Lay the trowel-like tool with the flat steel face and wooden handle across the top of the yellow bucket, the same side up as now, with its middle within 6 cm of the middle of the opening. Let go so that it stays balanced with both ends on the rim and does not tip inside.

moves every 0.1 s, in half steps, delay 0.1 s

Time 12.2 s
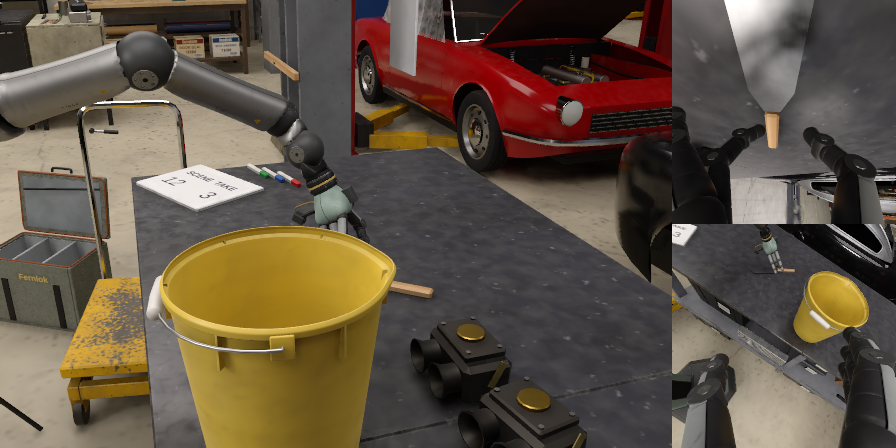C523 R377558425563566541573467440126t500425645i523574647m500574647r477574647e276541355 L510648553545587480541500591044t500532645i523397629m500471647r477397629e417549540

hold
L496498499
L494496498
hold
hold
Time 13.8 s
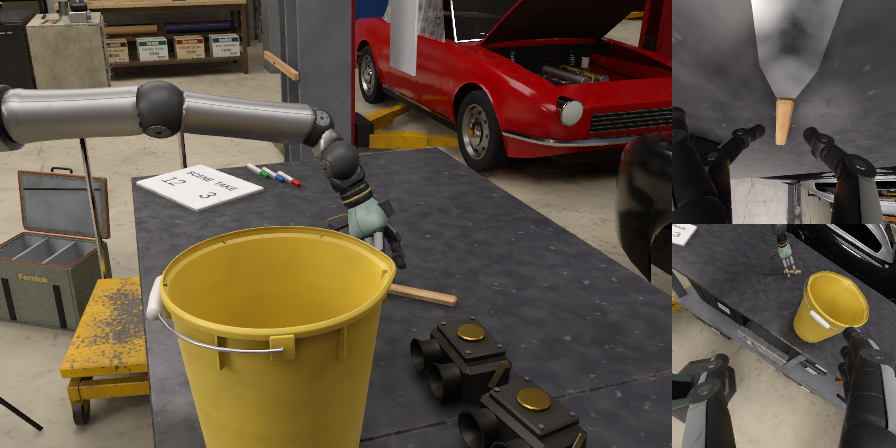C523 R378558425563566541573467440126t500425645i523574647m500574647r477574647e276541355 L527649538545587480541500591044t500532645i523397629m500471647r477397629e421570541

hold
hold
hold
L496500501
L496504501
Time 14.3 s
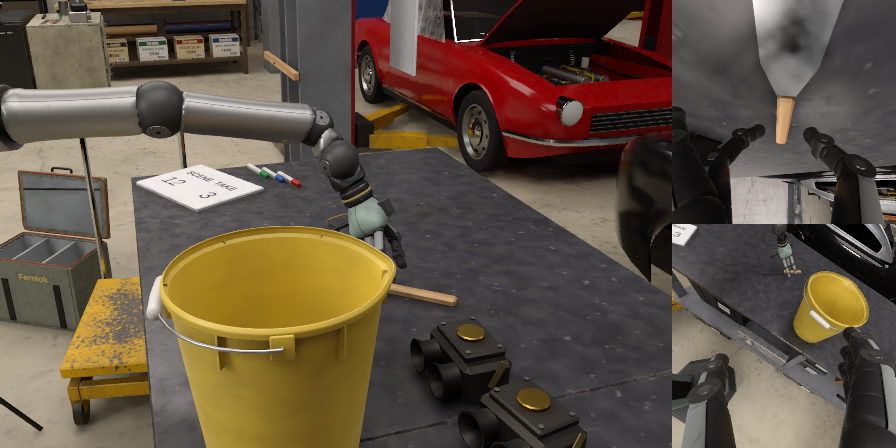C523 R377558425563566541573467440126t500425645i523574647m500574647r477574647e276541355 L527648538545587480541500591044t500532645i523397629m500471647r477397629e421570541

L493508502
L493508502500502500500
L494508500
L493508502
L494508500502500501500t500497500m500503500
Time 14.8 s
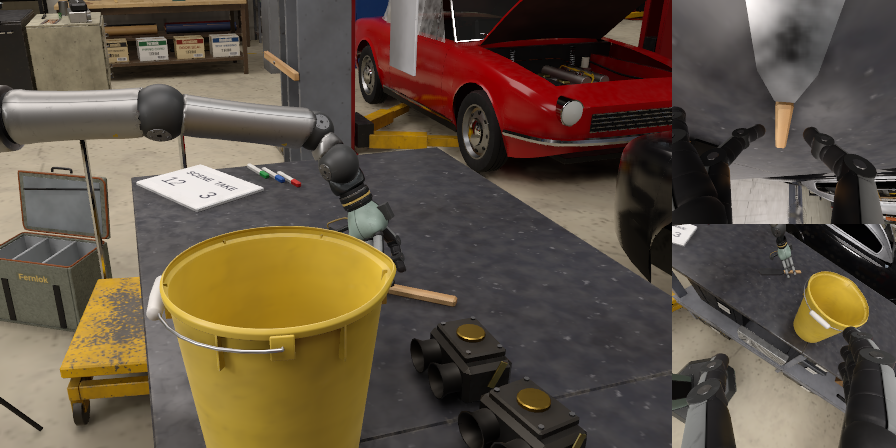C523 R377558425563566541573467440126t500425645i523574647m500574647r477574647e276541355 L527651538545587479542500591044t500532645i523397629m500471647r477397629e421572541

L494508500t500495500m500505500
L494508498
L494508498t500496499i500501501m500506499r500501501
L494508498t500489497i500504504m500516495r500504504
L494508500t500499500i500500501m500501500r500500501
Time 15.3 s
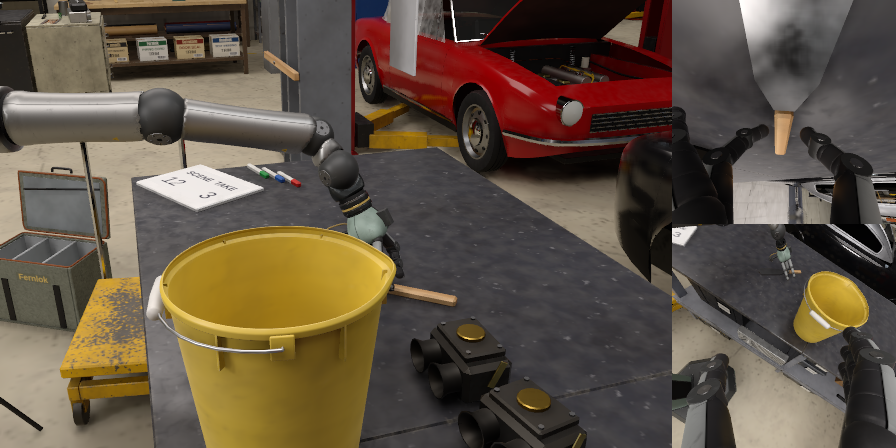C523 R377558425563566541573467440126t500425645i523574647m500574647r477574647e276541355 L526654538545587480541499591035t500528645i523397629m500475646r477397629e421573541

L496508501m500496501
L496508501
L496508501t500502501i500498498r500498498
L494508500
L494508500
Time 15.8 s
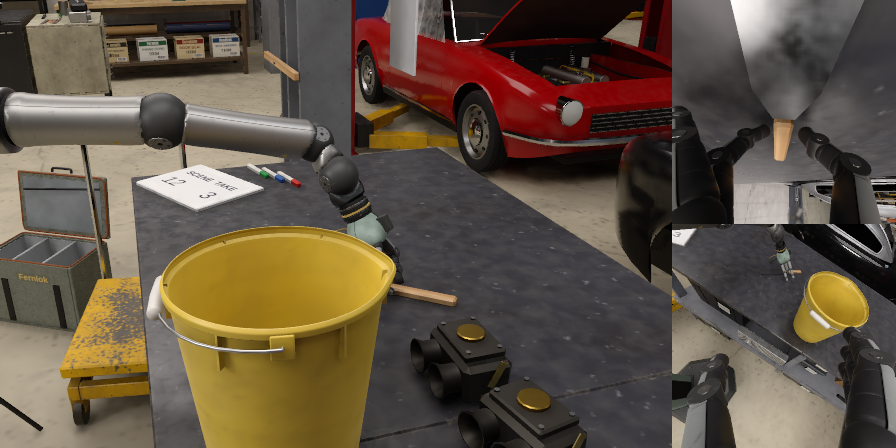C523 R377558425563566541573467440126t500425645i523574647m500574647r477574647e276541355 L526657538545587480542500591032t500526645i523399631m500476646r477399631e421576542

L496508499
L494496498
hold
L498498499
hold
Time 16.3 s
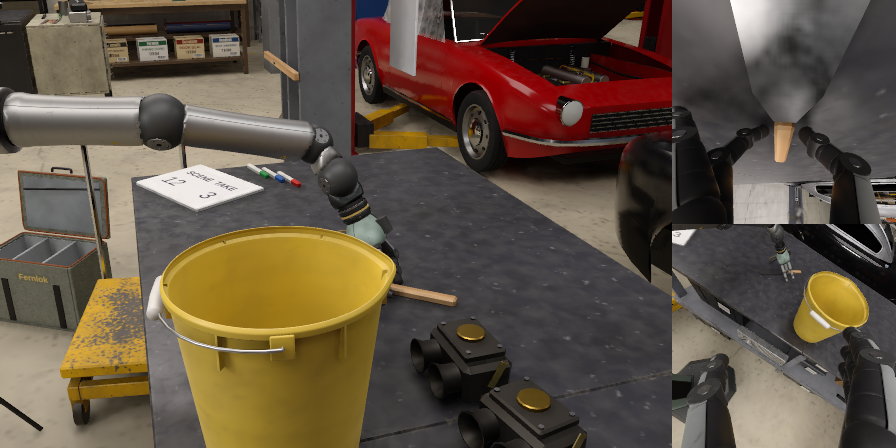C523 R377558425563566541573467440126t500425645i523574647m500574647r477574647e276541355 L526657538545587480542499591033t500526645i523399631m500475646r477399631e421576542

hold
hold
hold
Lt500498500i500498498m500501500r500498498
L494500500t500495500m500504500
hold
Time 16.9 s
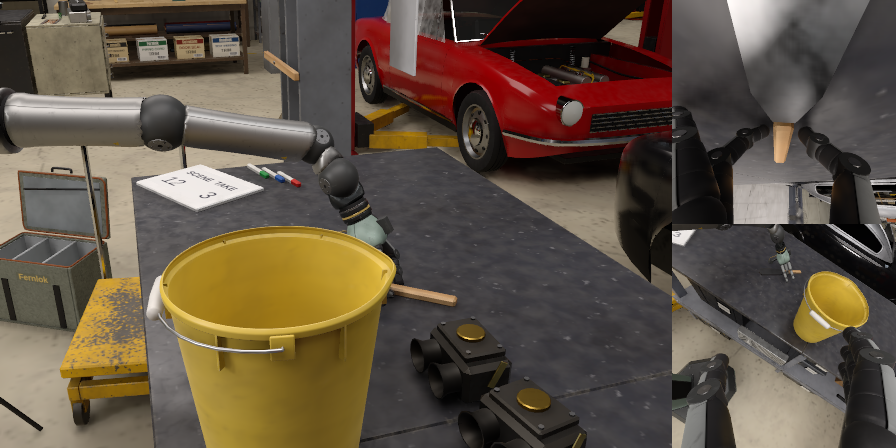C523 R377558425563566541573467440126t500425645i523574647m500574647r477574647e276541355 L526657538545587480542499591032t500525645i523399631m500476646r477399631e421576542

Lt500495500i500498498m500504500r500498498
Lt500495500m500504500
Lt500495500m500504500
Lt500495500m500504500
Lt500495500m500499500
Lt500495500
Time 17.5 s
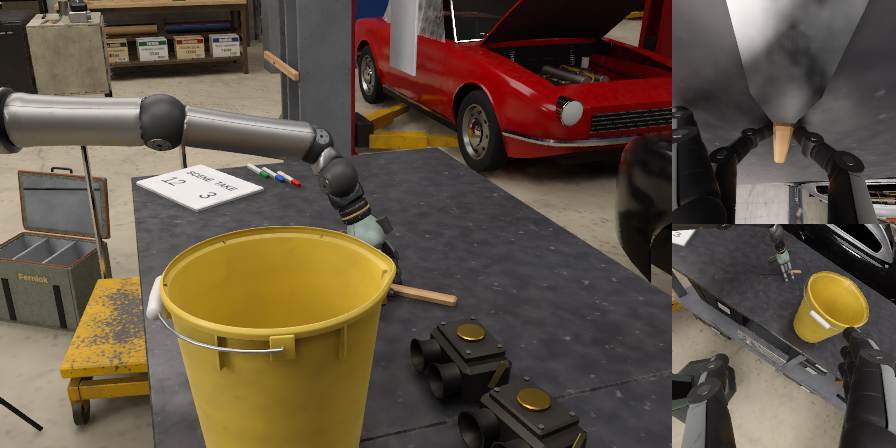C523 R377558425563566541573467440126t500425645i523574647m500574647r477574647e276541355 L526657538545587480542499591021t500519645i523400631m500481647r477400631e421576542

L496500499t500495498i500498498m500509497r500498498
Lt500484493i500501500m500526489r500501500
Lt500475486i500503503m500540478r500503503
Lt500472484i500506504m500542474r500506504
Li500505504m500541475r500506504
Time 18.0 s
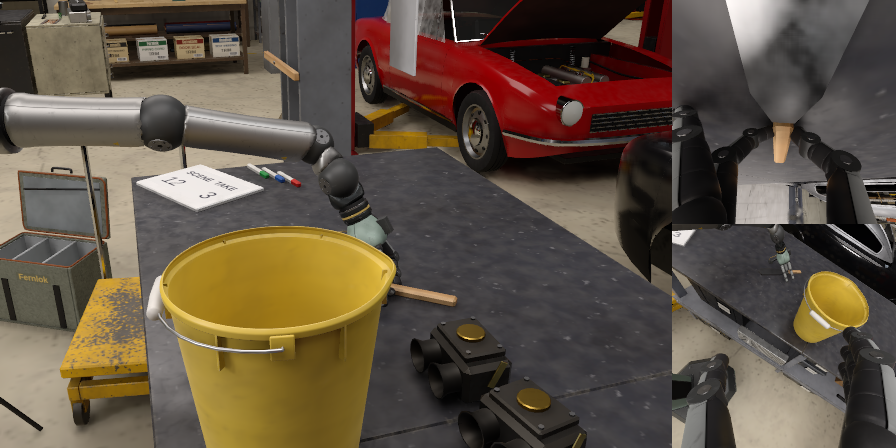C523 R377558425563566541573467440126t500425645i523574647m500574647r477574647e276541355 L526658538545587480542499591016t500516644i523403634m500483646r477403634e421576542

Li500506504r500506504
Lt500473485i500507504r500507504
Li500506504r500507504
L494498500500500500500i500507504r500507504
L496498501i500507504r500507504
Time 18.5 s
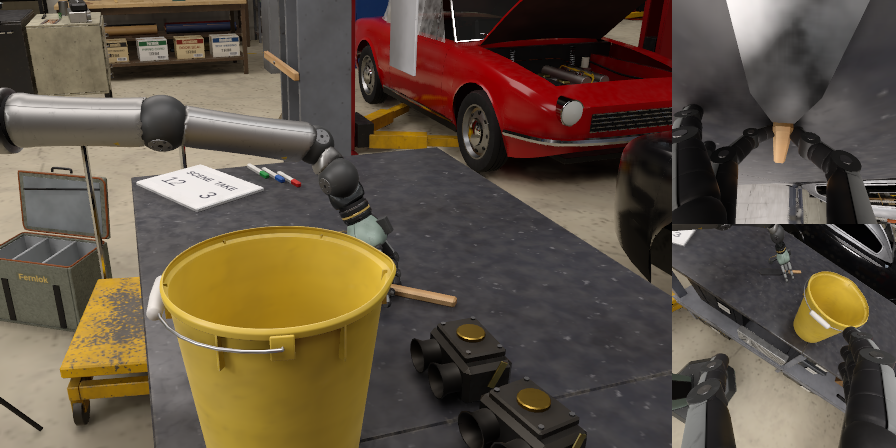C523 R377558425563566541573467440126t500425645i523574647m500574647r477574647e276541355 L526658538544587480542500591015t500515644i523408638m500483646r477413641e421576542

Li500507504r500507504
hold
L496498501i500507504r500504502
L489492501503500503500
L481482500504500506500
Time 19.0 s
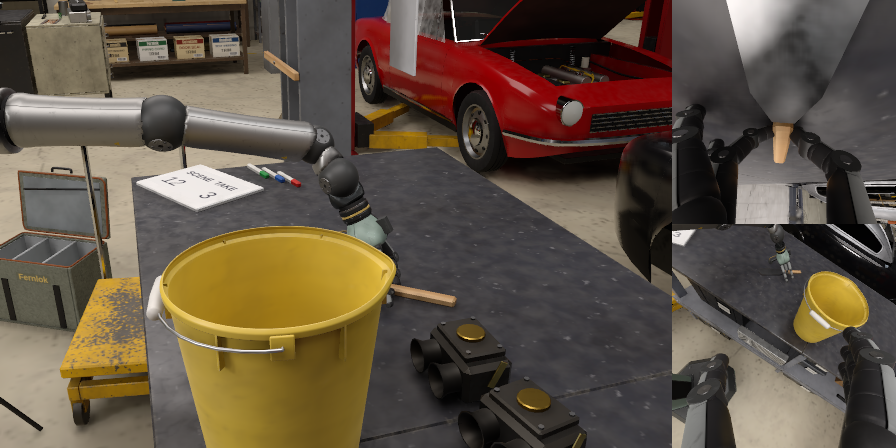C523 R377558425563566541573467440126t500425645i523574647m500574647r477574647e276541355 L526657538544588479542501591015t500515644i523411639m500483646r477421645e421577543

L471466499505500510500i500507504
L459452495508502513500i500507504
L447438495511506518500
L439426495512508523500
L434420495513512525500
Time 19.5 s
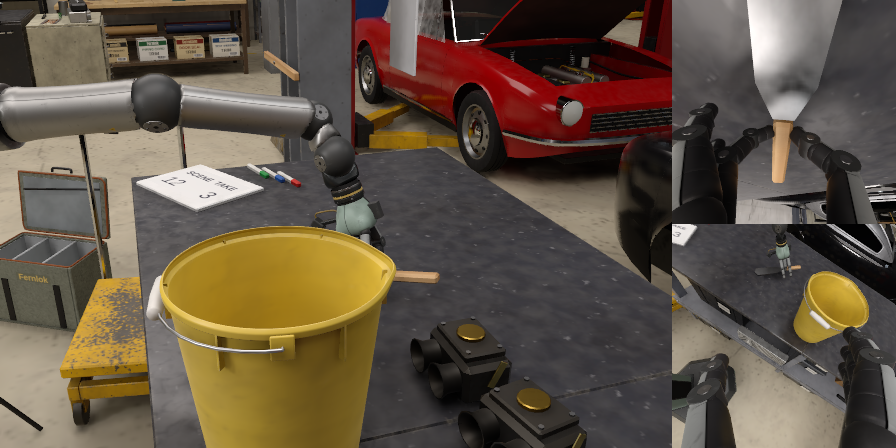C523 R378558425563566541573467440126t500425645i523574647m500574647r477574647e276541355 L516647538531594485544500590015t500515644i523421645m500483646r477422645e421566537

L432416495513516525500
L434414497515520526500
L436414496515526524500e489456520
L440414497514530521500e482442509
L441414493515534520500e481442506
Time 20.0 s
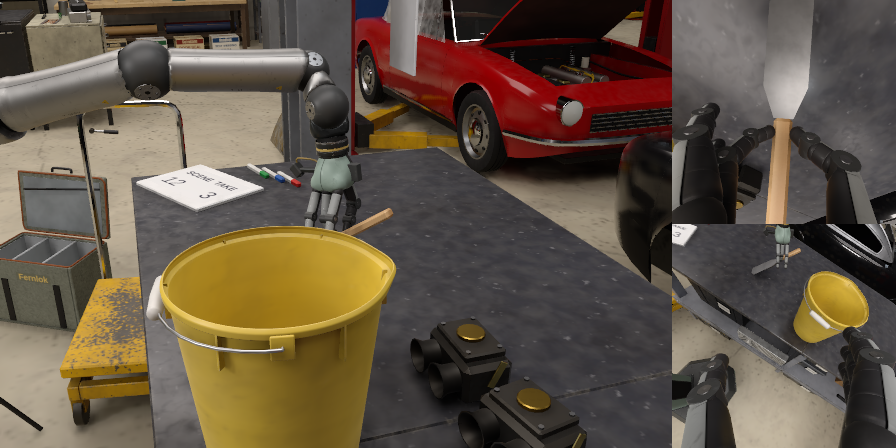C523 R378558425563566541573467440126t500425645i523574647m500574647r477574647e276541355 L502628538511599493558499582015t500515644i523421645m500483646r477422645e418552537

L450424492514532515500e483454501
L459436491513530513500e484462497
L467446491511528510500e488472498
L470450495510528509500e488476498
L468442494510534508500e482466490
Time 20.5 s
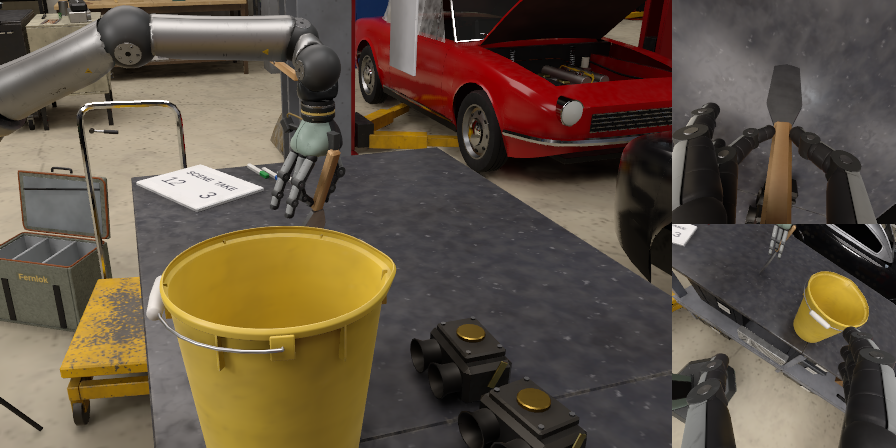C523 R377558425563566541573467440126t500425645i523574647m500574647r477574647e276541355 L490609537497600505580499560015t500515644i523421645m500483646r477422645e413538535

L465432491512542508500e476460477
L464426488515546507500e472456470
L466430487513548504500e471460465
L470434488511548504500e468464462
L475438488511550504500e467468460
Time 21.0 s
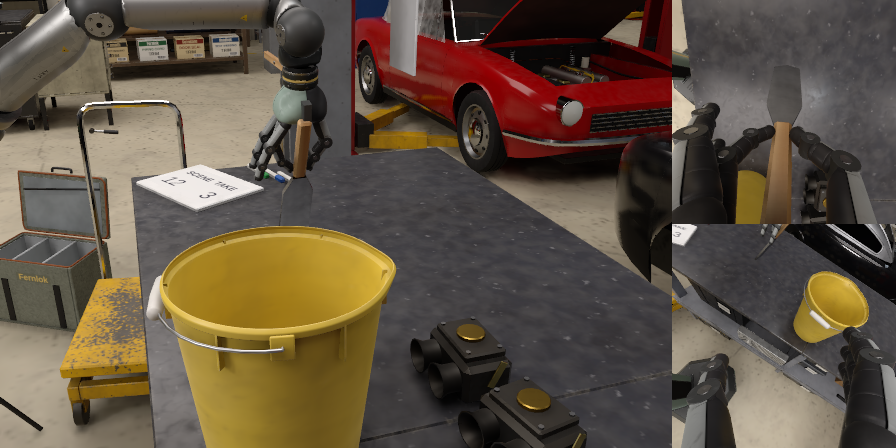C523 R377558425563566541573467440126t500425645i523574647m500574647r477574647e276541355 L482592535496598518597499523015t500515644i523421645m500483646r477422645e405526528

L477440488510550501500e464472455
L478442489509550499500e465474453
L481444487509550499500e464478455
L482448486509550499500e466482457
L483450486509552499500e467484460
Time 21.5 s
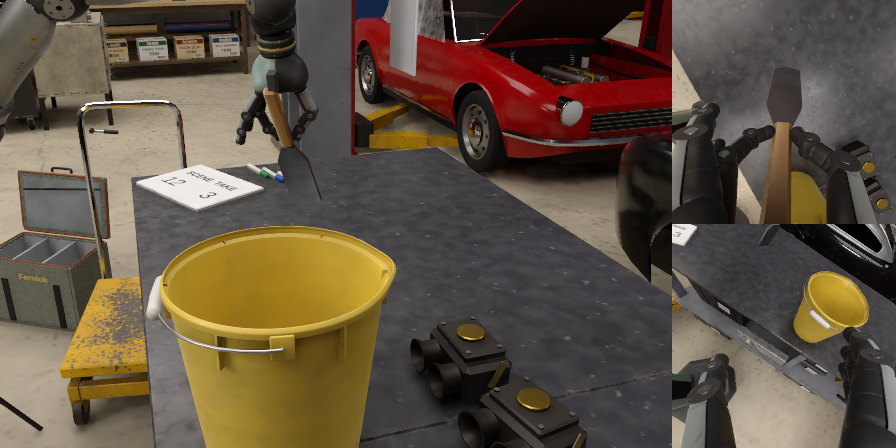C523 R377558425563566541573467440126t500425645i523574647m500574647r477574647e276541355 L478577532507596526597499476015t500515644i523421645m500483646r477422645e395517515

L488452486507552498500e468486464
L490454486507552498500e466486468
L490456486506550496500e466486474
L490458484506550496500e469488479
L491458482504552495500e471486486
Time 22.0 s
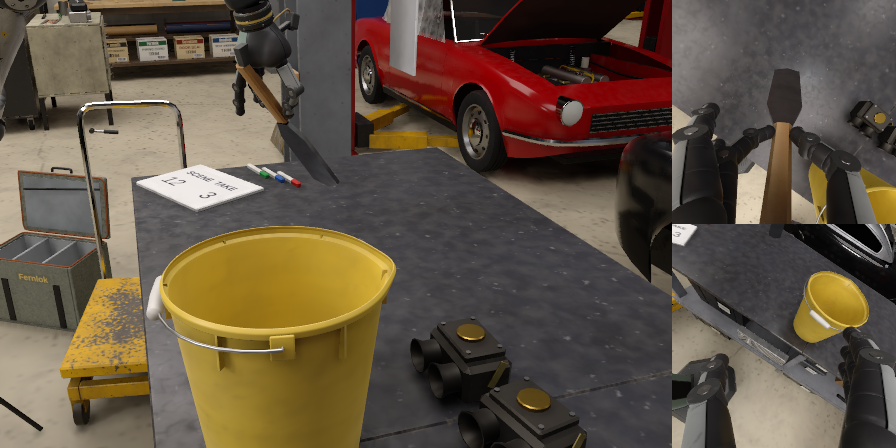C523 R377558425563566541573467440126t500425645i523574647m500574647r477574647e276541355 L476566527522595524574500433015t500515644i523421645m500483646r477422645e384513505

L494462481504552495500t500474486m500542474e473484491
L496464480504552495500e478486495
L496466480504552495500e480486502
L499468479502552494500e483486507
L499470477500552494500e488486511
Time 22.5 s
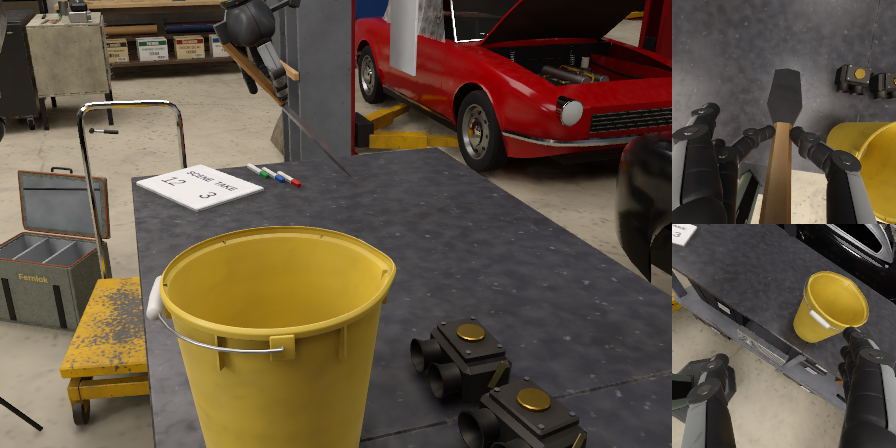C523 R377558425563566541573467440126t500425645i523574647m500574647r477574647e276541355 L475557521534593513534500406015t500515644i523421645m500483646r477422645e377508503

L499472477500552494500e490484518
L498476474500552494500e494488519
L501478471501552492500e502490520
L502480467501550492500e502488526
L503482465499552491500e507490532
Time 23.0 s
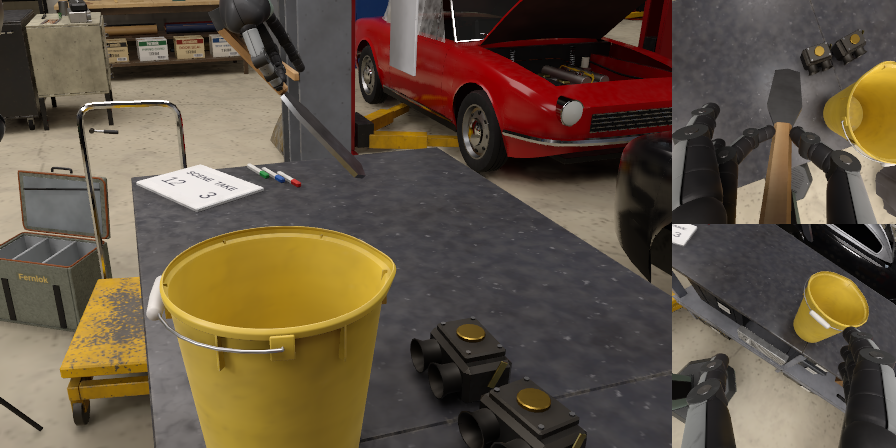C523 R377558425563566541573467440126t500425645i523574647m500574647r477574647e276541355 L476552513541591494485500401015t500515644i523421645m500483646r477422645e374505507

L504484461497552491500e515496530
L503488459496550492500e522500530
L504494455494550492500e520498534
L504498449493550489500e523502533
L507502441491548489500e529510526
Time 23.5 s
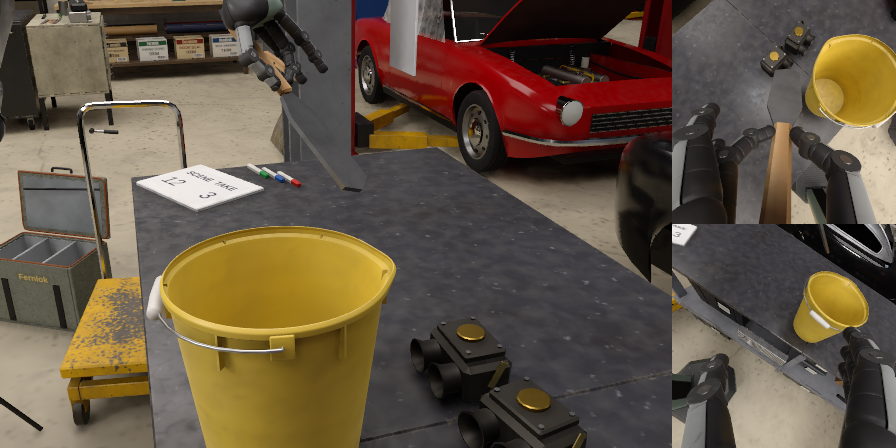C523 R377558425563566541573467440126t500425645i523574647m500574647r477574647e276541355 L478550500538588472441500420015t500515644i523421645m500483646r477422645e377503515

L505508434489548488500
L504516430487546489500
L504522423485542489500
L501528418481536487500
L500534416478530489500
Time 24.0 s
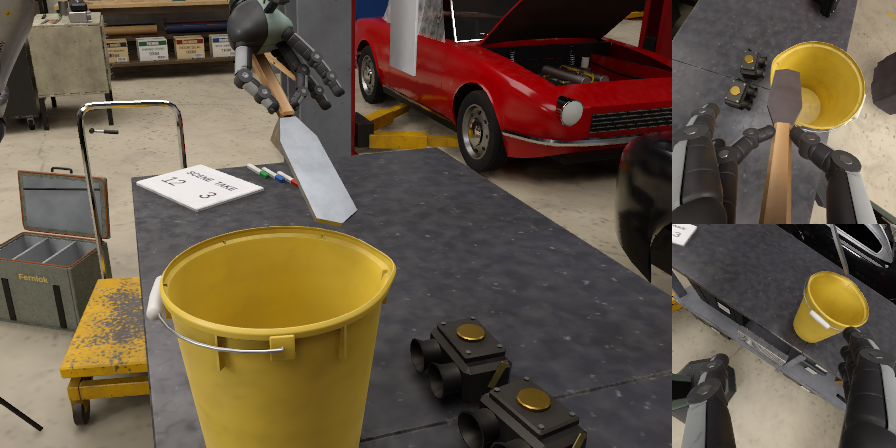C523 R378558425563566541573467440126t500425645i523574647m500574647r477574647e276541355 L480555480529580448413500451015t500515644i523421645m500483646r477422645e385508519

L497540413478524491500
L494544414478518491500
L493542420478510491500
L492540428478506491500
L491534443481502494500
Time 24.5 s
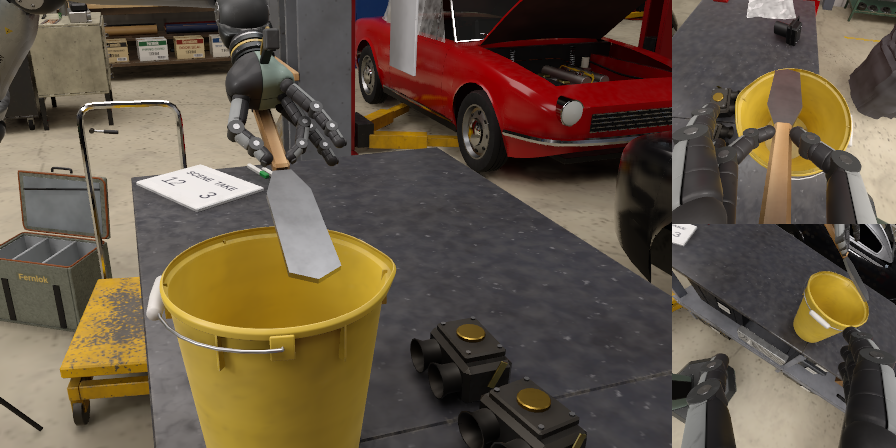C523 R377558425563566541573467440126t500425645i523574647m500574647r477574647e276541355 L480567456524566429405500468015t500515644i523421645m500483646r477422645e389514510

L491528455485500495500
L494522467489500496500
L494514479490500497500
L496502492
L496498501
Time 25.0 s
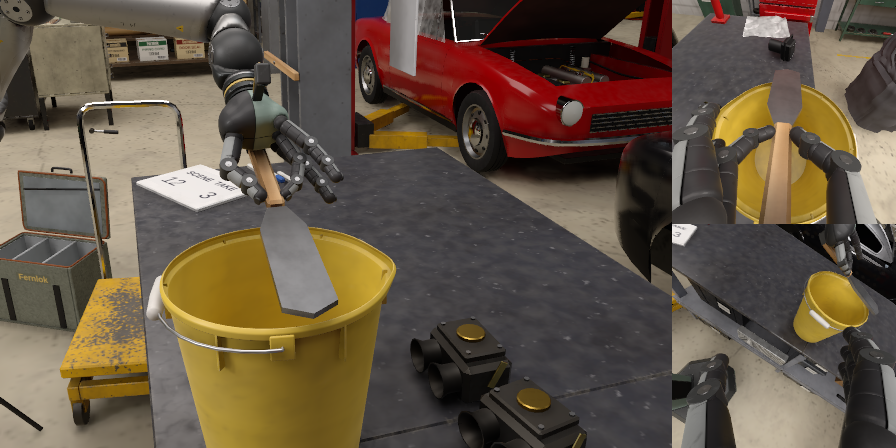C523 R377558425563566541573467440126t500425645i523574647m500574647r477574647e276541355 L479574445525558423405500469015t500515644i523421645m500483646r477422645e388517504

hold
L496496505496500499500
hold
hold
L497494503
hold
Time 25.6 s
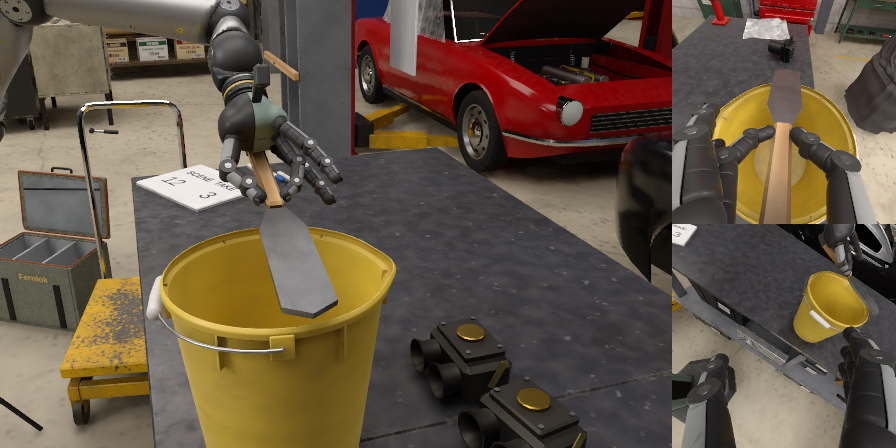C523 R377558425563566541573467440126t500425645i523574647m500574647r477574647e276541355 L478574445525557422405500469015t500515644i523421645m500483646r477422645e388517503

hold
L496494505
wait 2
L497494503
hold
L497498503
L495502503
L494506500
L494506500
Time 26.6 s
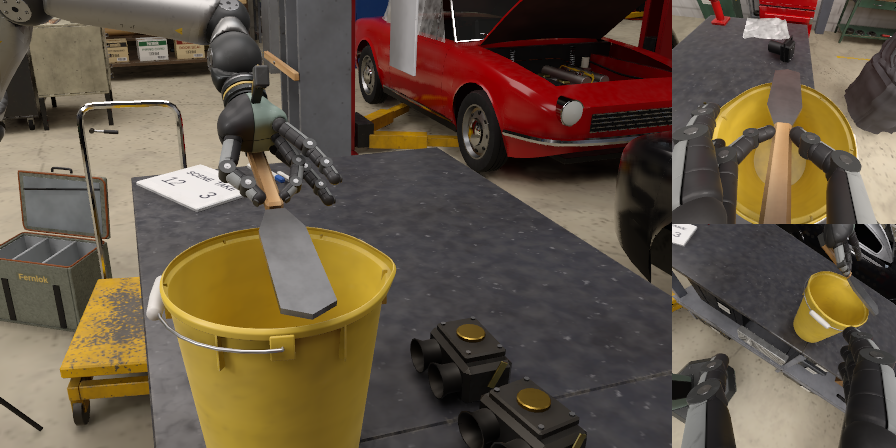C523 R377558425563566541573467440126t500425645i523574647m500574647r477574647e276541355 L478575445525557422405500469015t500515644i523421645m500483646r477422645e388517503

L494506500
L493506502
L493506502
L493506502
L496506501
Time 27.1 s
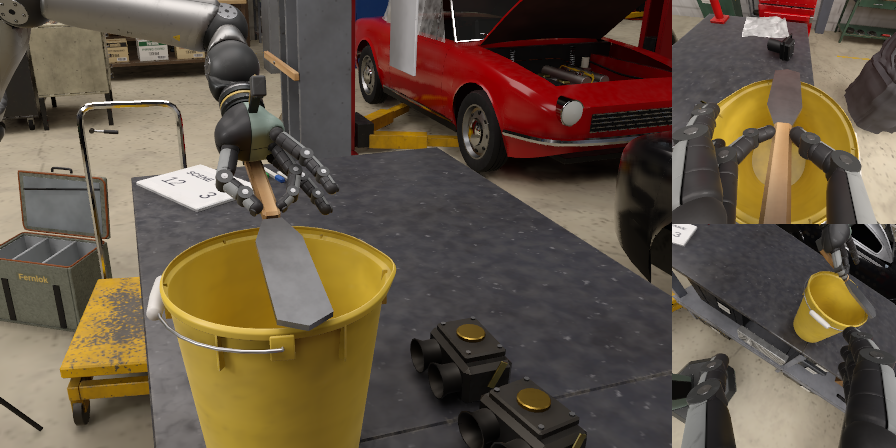C523 R377558425563566541573467440126t500425645i523574647m500574647r477574647e276541355 L477578444525557422405500469015t500515644i523421645m500483646r477422645e388518502

L495506503
L497506503500500500500
L496506505
L496506505502500501500
L496508505504500501500t500474487m500542473
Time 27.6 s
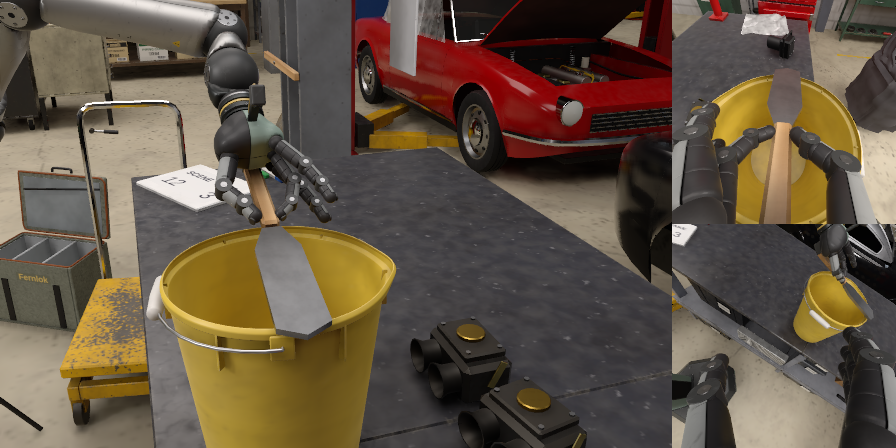C523 R377558425563566541573467440126t500425645i523574647m500574647r477574647e276541355 L477581444525558422405500469015t500515644i523421645m500483646r477422645e388519501

L496508505504500501500
L496506505504500501500
L498506506506500502500
L498506506506500502500
L496508505506500502500
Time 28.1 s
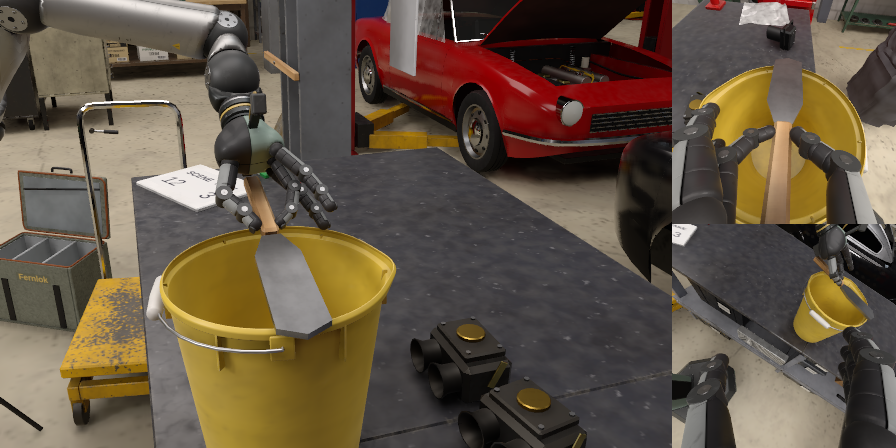C523 R377558425563566541573467440126t500425645i523574647m500574647r477574647e276541355 L477584445524562426405500469015t500515644i523421645m500483646r477422645e388520499

L496508505506500502500
L497508503506500502500e508506502
L499508504506500502500e508506502
L499506504506500502500e507506498
L497508503506500502500e508508496
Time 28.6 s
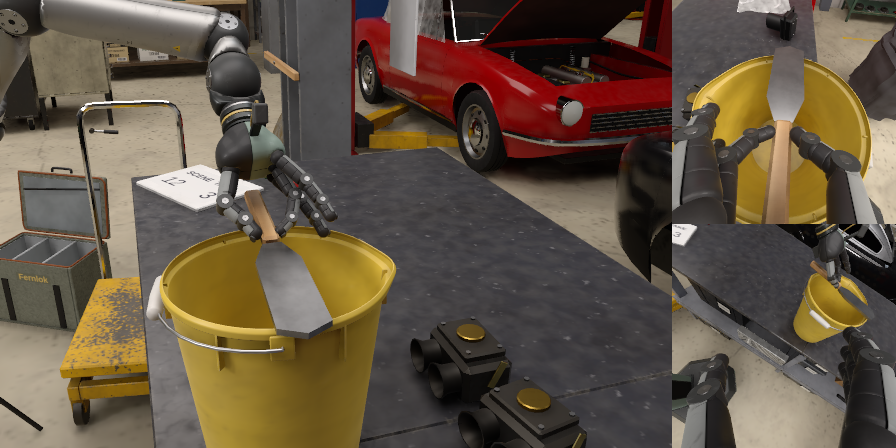C523 R377558425563566541573467440126t500425645i523574647m500574647r477574647e276541355 L477587445523567429405500469015t500516644i523421645m500483646r477422645e388521499

L497508503506500502500e507508498
L497508503
L497506503504500501500
L497508503
L497508503
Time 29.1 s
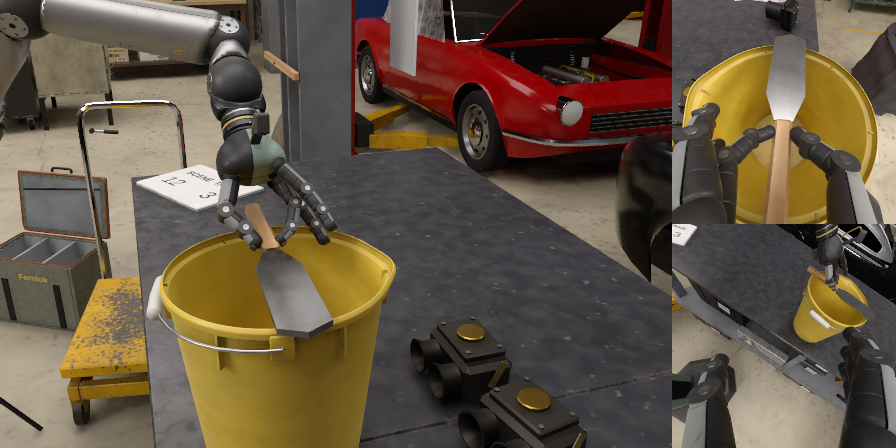C523 R377558425563566541573467440126t500425645i523574647m500574647r477574647e276541355 L476590445522570432405500469015t500516644i523421645m500483646r477422645e389522498

L497510503502500501500
L497508503
L497496503500500500500
hold
hold
hold
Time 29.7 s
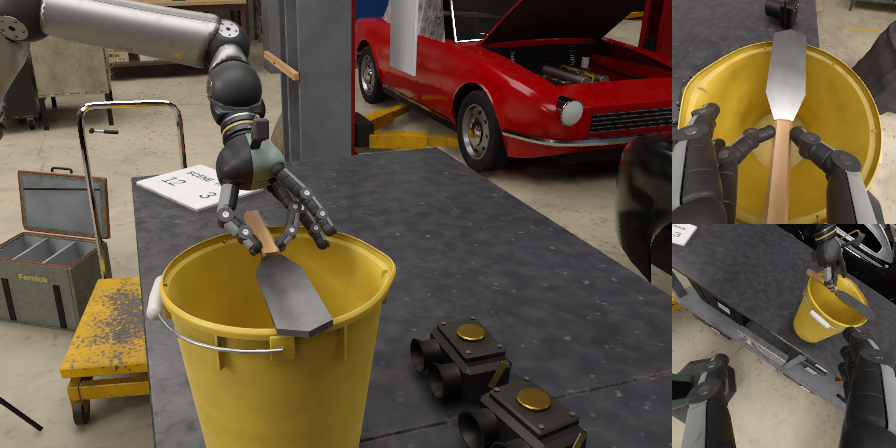C523 R377558425563566541573467440126t500425645i523574647m500574647r477574647e276541355 L476591445522570432405500469015t500516644i523421645m500483646r477422645e389522497

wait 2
L499498502t500476488m500539476
Lt500489496m500519492
L497498503t500501500m500500501
Lm500499500
hold
Lt500500499m500500499
Lt500502499m500500499
Lt500504500m500498500
Lm500498500
Lt500502500
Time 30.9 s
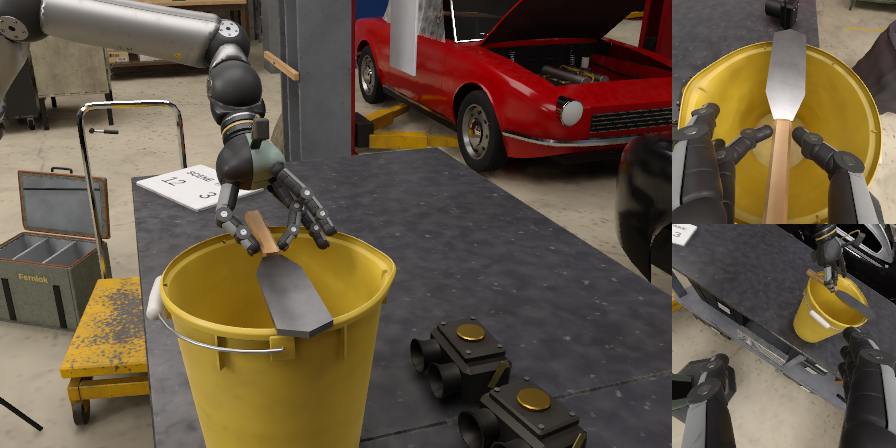C523 R377558425563566541573467440126t500425645i523574647m500574647r477574647e276541355 L476591445522570432405500469022t500519644i523421645m500479646r477422645e389522497

Lt500502500i500493496r500493496
L499486504t500506500i500486492m500496500r500486492
L499468504t500509500i500483489m500493500r500486492
L498442508t500512500i500487491m500490500r500487491
L494418513t500513500i500489491m500488500r500488491
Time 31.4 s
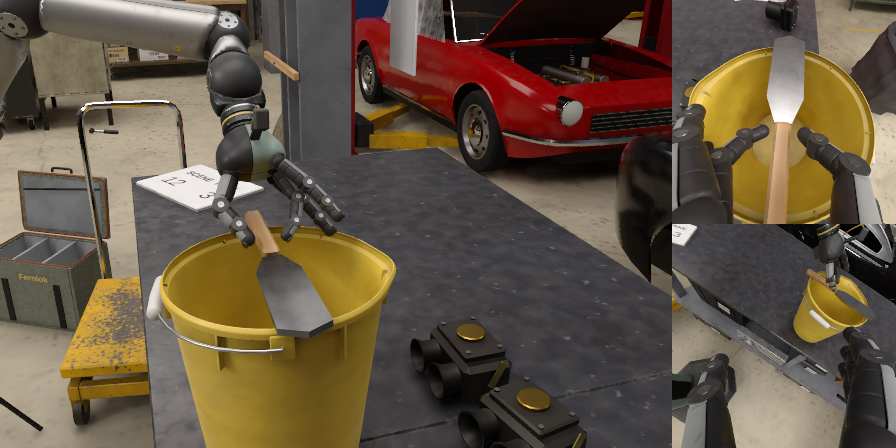C523 R377558425563566541573467440126t500425645i523574647m500574647r477574647e276541355 L476588445522570432405500469032t500525644i523410639m500475646r477411639e389521498

L491404520t500513500i500492494m500488500r500490492
L489404526t500512500m500488500
L490420524499500502500i500497498m500493500e500478538
L494444519i500499499e502484532
L496468513
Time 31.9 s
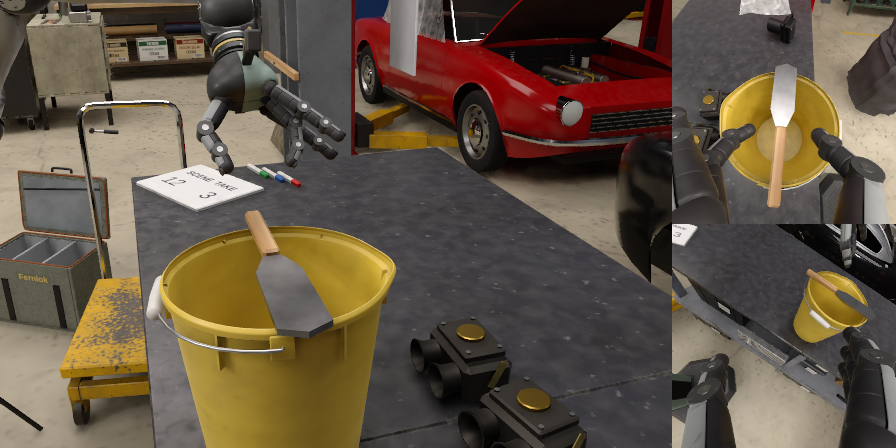C523 R377558425563566541573467440126t500425645i523574647m500574647r477574647e276541355 L474564450522570432405500469065t500542644i523398629m500459646r477398630e386514505

hold
L499496502
hold
hold
hold
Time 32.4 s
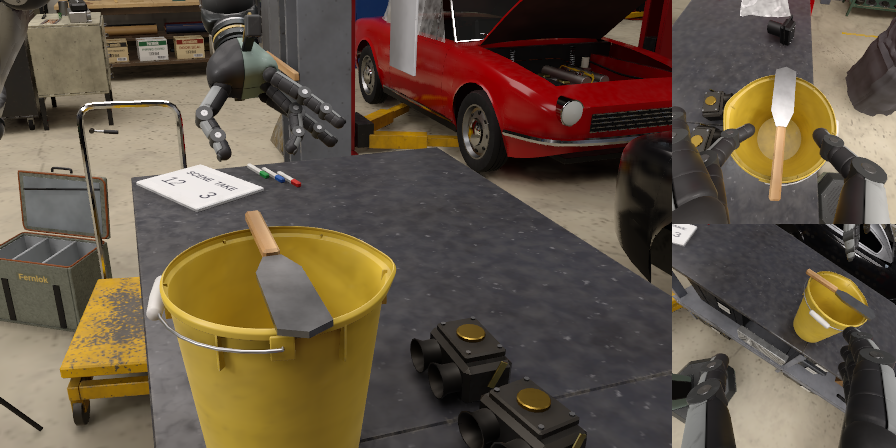C523 R377558425563566541573467440126t500425645i523574647m500574647r477574647e276541355 L475561451522570432405500469067t500543644i523398629m500459646r477398629e386512507

hold
hold
hold
hold
hold
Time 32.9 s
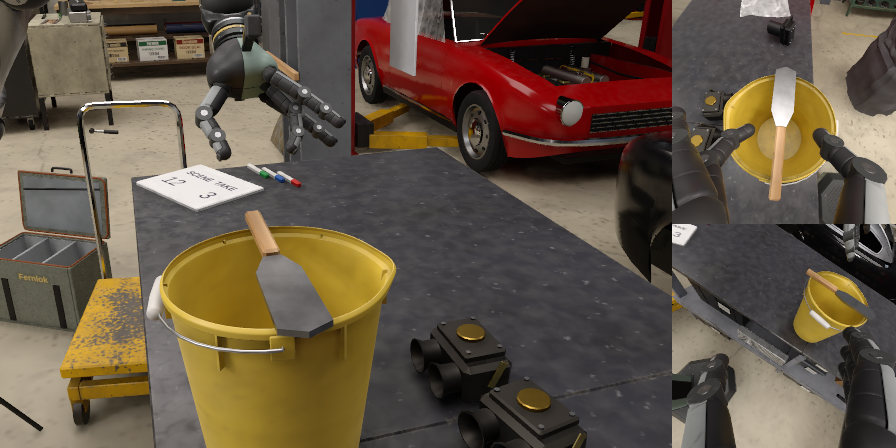C523 R377558425563566541573467440126t500425645i523574647m500574647r477574647e276541355 L474561451522570432405500469067t500543644i523397629m500459646r477398629e386512507

hold
hold
hold
hold
hold
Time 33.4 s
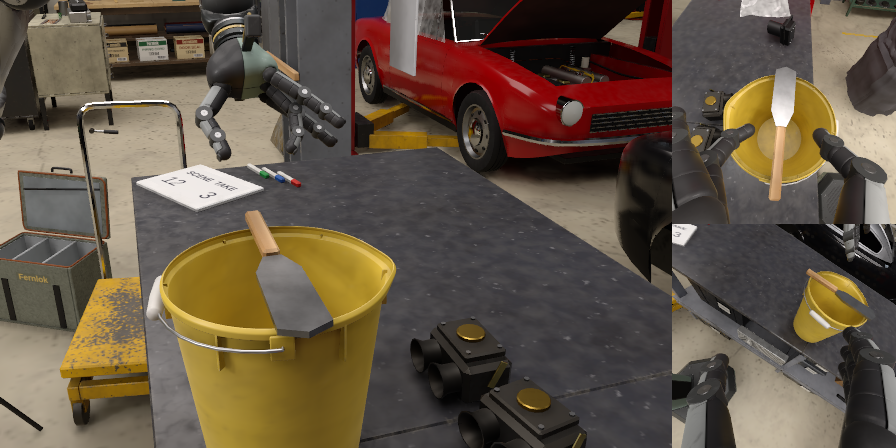C523 R377558425563566541573467440126t500425645i523574647m500574647r477574647e276541355 L474561451522570432405500469067t500543644i523397629m500459646r477398629e386512507

done
